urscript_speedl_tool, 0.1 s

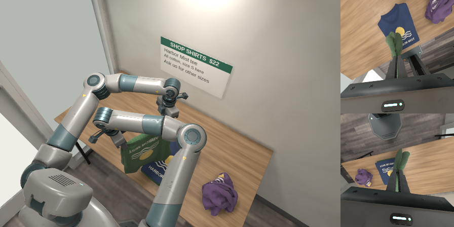R -193 867 487, 14 99 10, -55 -1 83, 8. L -6 866 611, -14 99 -9, 55 0 -84, 5. Base. Camera 1319, 3 78 63, 100 -4 0

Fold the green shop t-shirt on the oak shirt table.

speedl(in_tool([-0.002, 0.004, 0.002, 0.00, 0.00, 0.00]), a=5) # right
rq_move(244) # right
speedl(in_tool([0.003, -0.004, 0.001, 0.00, 0.00, 0.00]), a=5) # left
rq_move(246) # left
set_base([0.000, 0.000, 0.00])
